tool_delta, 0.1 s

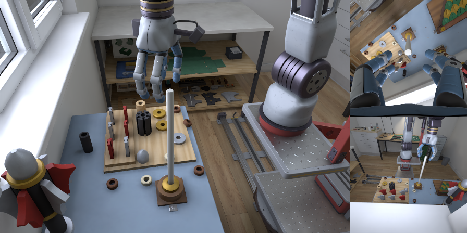R -29 293 472, 2 100 -1, -38 0 -93, 69, tips 18 -42 147, 18 43 147, -18 41 147, -18 -41 147. Base. Camera 686, 0 63 78, 100 -1 0

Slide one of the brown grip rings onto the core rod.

R488487486499507510501t500499500i500501500m500501500r500499500 B500500500
